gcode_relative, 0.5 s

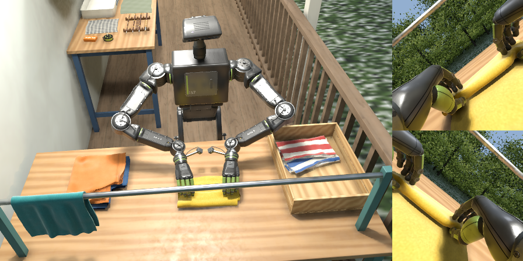R 559 -86 836, 58 9 -81, 80 15 58, 18, tips 15 29 124, 22 61 126, 4 64 126, -13 64 123, -29 67 110. L 562 77 836, 57 -10 -81, -80 16 -58, 19, tips 16 -29 124, 22 -63 126, 4 -63 126, -13 -64 122, -29 -65 110. Base. Camera 1586 -81 2119, -75 2 -66, 6 100 -3

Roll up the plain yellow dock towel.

T1 G91 G1 X-5.0 Y-1.2 Z3.3 A-0.1 B12.8 C0.5 S36.1
T1 M100 (thumb) 0.1 -0.4 0.0
T1 M100 (index) -1.0 1.9 -0.5
T1 M100 (middle) 0.0 3.7 -0.6
T1 M100 (ring) 0.9 2.8 -0.8
T1 M100 (little) 0.5 2.0 -0.6
T2 G91 G1 X-4.2 Y0.9 Z3.3 A0.2 B13.0 C-0.7 S36.5
T2 M100 (thumb) -0.2 1.1 -0.1
T2 M100 (index) -0.5 -1.5 -0.6
T2 M100 (middle) -0.2 -1.9 -0.7
T2 M100 (ring) 0.0 -2.7 -0.9
T2 M100 (little) 0.7 -4.0 -0.7
